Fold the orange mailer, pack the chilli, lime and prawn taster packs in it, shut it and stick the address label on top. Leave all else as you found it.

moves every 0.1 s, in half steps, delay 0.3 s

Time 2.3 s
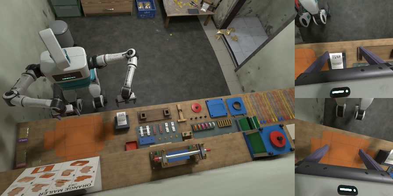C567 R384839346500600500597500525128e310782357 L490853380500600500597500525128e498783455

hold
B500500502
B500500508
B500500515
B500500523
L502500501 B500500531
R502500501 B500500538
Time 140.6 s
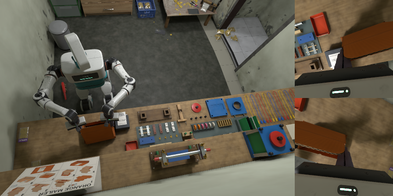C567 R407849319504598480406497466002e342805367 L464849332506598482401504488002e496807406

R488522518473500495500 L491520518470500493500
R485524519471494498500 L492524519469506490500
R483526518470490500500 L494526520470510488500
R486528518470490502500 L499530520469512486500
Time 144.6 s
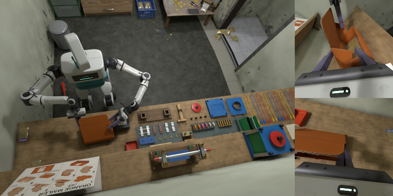C567 R404859327514579440403500477002e319809368 L454860336422535448483568571092e529846442

R499496502
R491470520500498500500
R482442538501494503500
R462442525504474514500
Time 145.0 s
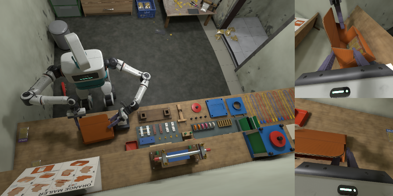C567 R404859327514579440403500477021e319809368 L454859336422535447482568571070e529846442

R442456498507452524539
R450452483509442530500
R475440480508438532500
R501436480507438533500
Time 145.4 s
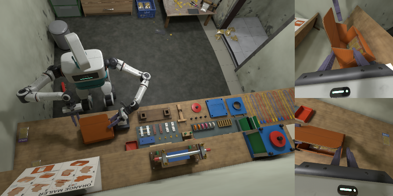C567 R395847331518582445410491458021e310806373 L454859336422535447482568571069e529846443

R521440482507438533500
R545456488508438532500 L500502500501500498500
R566476495508438532500
R578492499507438533500
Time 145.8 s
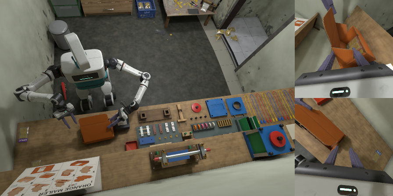C567 R394834327519590460443477421060e314801373 L454859336422535447483568571070e529846442

R585498502506438531500
R586502501506440531500
R580502500505444528500
R552500501504462518500
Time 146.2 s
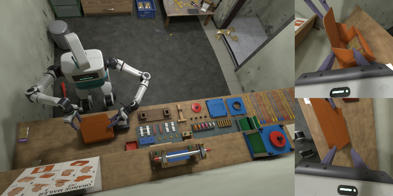C567 R411830327512596474492475403060e339797370 L454859336423535447483569571070e529846442

R519500499 L500502500
R502500496497498501500
R499500497
R498500499
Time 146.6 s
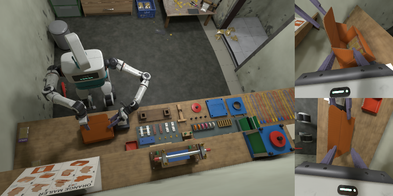C567 R422830328505598481523480405060e360796374 L454859336423535447483569571069e529846442

R496516516
R493538535
R491552534
R494562524502500501489
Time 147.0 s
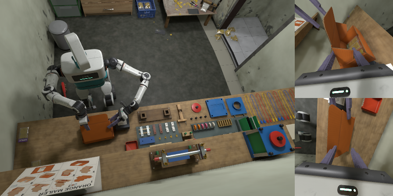C567 R422831328505598480523479405060e359796374 L454859336423535447483569571069e529846442

R498570504502500501500e479524484
R504568484500500500481
R505556473500500500500
R505542469
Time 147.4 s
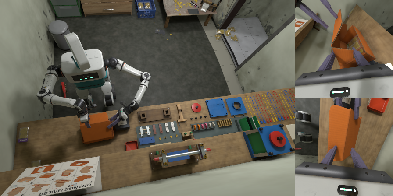C567 R421844334505598480523479405055e349800369 L454860336423535447483570570070e529846443

R504532475
hold
R502514492500500500493
hold
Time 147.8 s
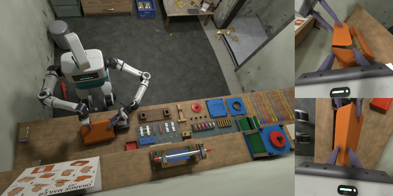C567 R422851330505598480523479405041e350803368 L455860336423535446482569570070e529846443

L496498503502504501519
hold
R499510497
L496496503503504499500
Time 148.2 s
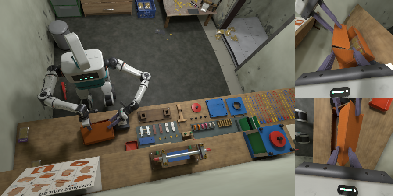C567 R422851329505598479523479405036e350804367 L455860336423535446482569570070e529846443

hold
R499508497
L512498507
L542484527
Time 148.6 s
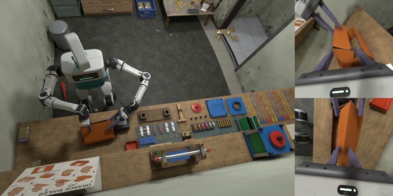C567 R422852329505598479523479405036e350804367 L454859336423535447483569570089e529846443

R498510499496502500500 L564476550498500499500
R496520507483502498500 L564480566495498497500
R496528512474502493500 L555492575493498496460
R495530513472500492500 L548500580491498495460
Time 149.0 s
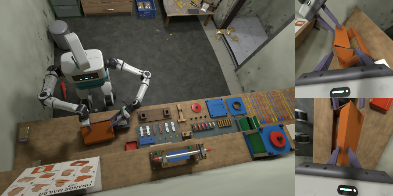C567 R422852329505598479523478405036e350804367 L460857340423535447483569571089e530845446

R497530514472500494500 L544502583489496492460
R497532514472500494500 L543502584489496492500
R498532512472500494500 L543504584489498494500
R497534510473500495500 L544504583489498494462e477448599
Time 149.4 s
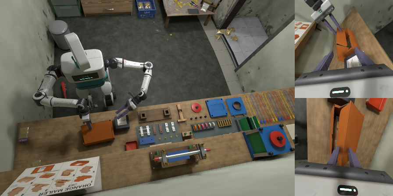C567 R421857332510591460521459411036e341805366 L472855357425535443484574566089e534840466

R497528510484500496524 L545504585488498493500
R496516512506500501500 L545504585488498493500
R496508516526500507500 L541516567487496491500
R496506516532500508500 L533536527483494489500
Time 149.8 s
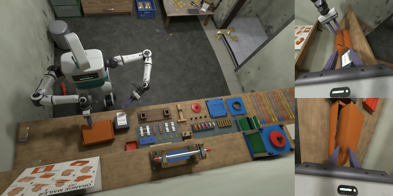C567 R421864334514580441519440422037e337806366 L482856376429533438486580558049e531828490

R497506514533500506500 L521552486482496491500
R499506511532500508500 L508558447484496492500
R499514511530500507500 L496548439490496493500
R499530511520500504500 L497526464
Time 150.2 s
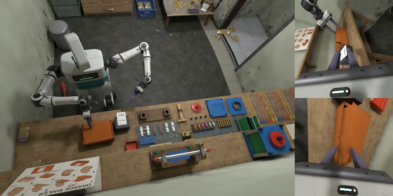C567 R419866338510591459521458412060e338808365 L491863386435529430491588546029e524824505

R498538508512500504500
R500536504
hold
R499484502
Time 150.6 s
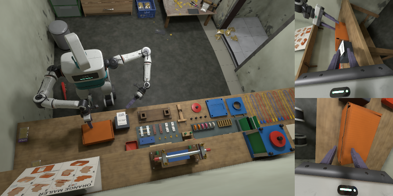C567 R419871340506596474522473406060e341811364 L490869377437528428493591542029e528828498

R499462502
R500472500
hold
hold
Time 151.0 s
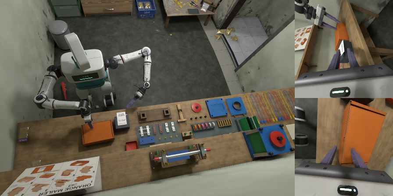C567 R419871340506597474522474406060e341811364 L490869378437528428493591542029e528828498

R491484461506500489460 L480508478
R483470425512500482460 L460514456
R477468411513500480460 L457514452
R481466413511500479500 L469508465498498499484
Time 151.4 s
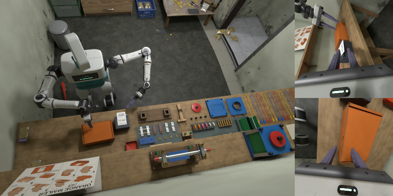C567 R419868340506597475522474406060e341810365 L490869377437528428493591542029e528828498

R480464414511500479500 L484500483
R480468419510500481500 L495492493
R488482450504500488500
R498496483499500497460
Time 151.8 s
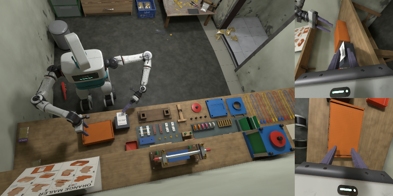C567 R414859318524596487518482403060e335814364 L482871368437528427493591541029e531832489

R501498498497500501475
L502500501500500500487
R500500500500502500500
L501500503
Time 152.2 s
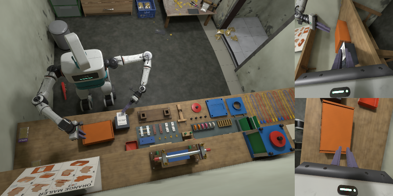C567 R413857311529595489518483403006e337814363 L482871368438528427493591541013e531831489

L500478509
L498448512
L498428517
L498432512
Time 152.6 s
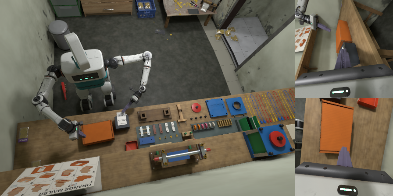C567 R412857311529595489517484403000e337814363 L482869367438527427493591540000e531831489

L499458506
hold
hold
hold
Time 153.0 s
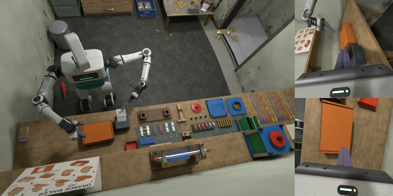C567 R413857311529595489517483403000e337814363 L481855370438528427493591541000e529828494

hold
hold
L464480478
L429464455
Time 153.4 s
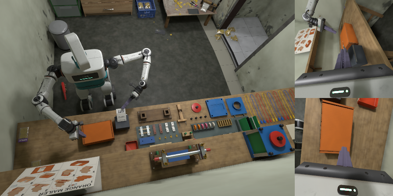C567 R413857311529595489517483403000e337814363 L481854370438528427493591541000e529828494

L414474445500498500500
L417490444500496500500
L416498441
L416500441
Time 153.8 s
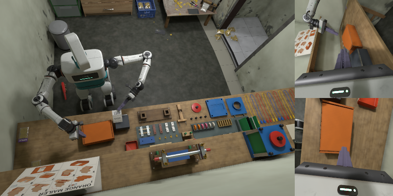C567 R412857311529595489517483403000e337814363 L471850364438529427493591541000e531830488

L415504439499496502500e495530391
L415510439e485524388
L413514438500496500500
R502500501 L416520437
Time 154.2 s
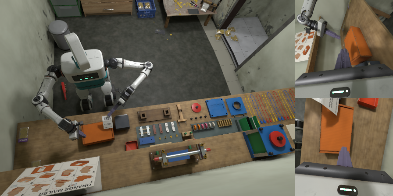C567 R413857311529595489517483403000e337814363 L453849351439528426492591541000e534840467

R536508505 L431530447
R576522511 L452542463
R584536513 L475548482
R564544512 L491548500500498500500
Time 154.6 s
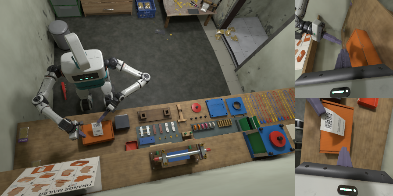C567 R413857311529595489517483403000e337814363 L433852337440528425491591541000e529847441

R536548505 L498544508
R512550502 L499538511500500500514
R500534500 L499522506
L499502502
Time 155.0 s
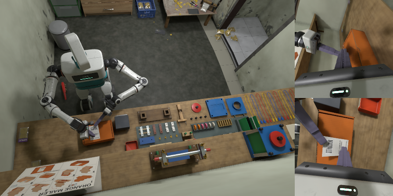C567 R430867314528595489517484403000e350818363 L428863335440528425491591541000e524856435

hold
hold
hold
hold
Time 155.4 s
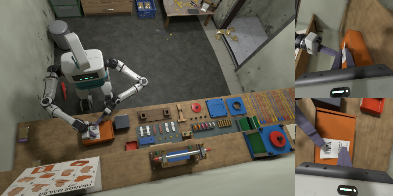C567 R430870314529595489517483403000e349820363 L428865336440527425491591540014e524858436

L501500498
hold
hold
hold
hold
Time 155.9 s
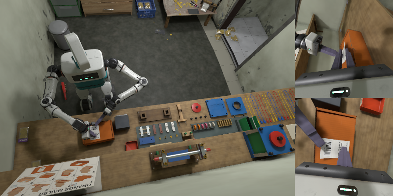C567 R430870314529595489517483403000e349820363 L428865335440528425491591541014e524858436

L515494519
L534486539501500498500
L547476543502500496500
R500504500 L554468538502500492500
R499490506 L564462532503500486500
R496476516 L576458527504500484500
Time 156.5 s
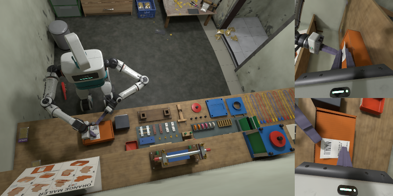C567 R430870314529595489517483403000e349820363 L432864340441528425491591541014e527855441

R492476532e471478503 L584458520505500482500
R490492540e463486501 L589464511505500482500
R492516532 L590472505505500482500
R496530520 L594478498503500481500
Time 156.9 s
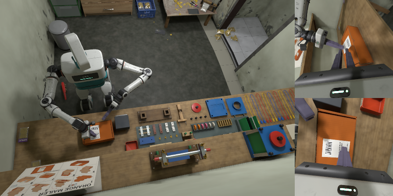C567 R430868316529595489517484403000e348819363 L446856347444535425499590543014e533843454

R496508516 L596482495504502480500
R494476520 L589484495505502482500
R495476531 L554490497503500490500
R493494539
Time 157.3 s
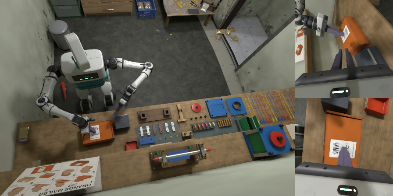C567 R428870323529595488517483403000e341818363 L470848349451546426514588546014e534836464

R491518534
R495532522 L498500499
R497524510
R499508502
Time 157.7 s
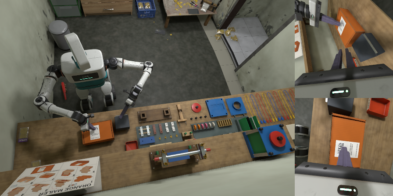C567 R426867330529595488517483403000e337817363 L479847348453551428519586548014e534836465

hold
hold
hold
hold
L501502498
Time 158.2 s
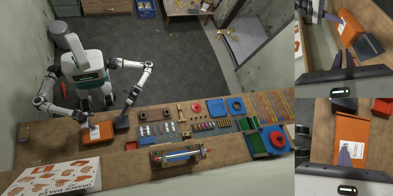C567 R426871332529595489517483403000e336818363 L479847348453551428519586548014e534836465

hold
hold
L498500499
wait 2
R500506500
R501506498
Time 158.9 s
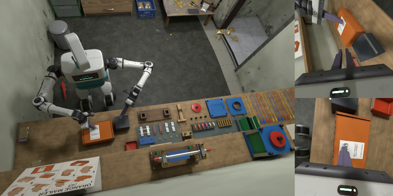C567 R426871332529595489517483403000e336818363 L479847348453551428519586548014e534836464

R504492484
R506480467
R509496457
R510518460
R506520476
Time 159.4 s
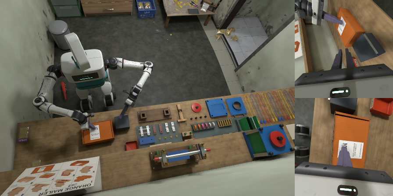C567 R426869329529595489517484403000e338818363 L479847348453551428519586548014e534836464

hold
R499508497
hold
hold
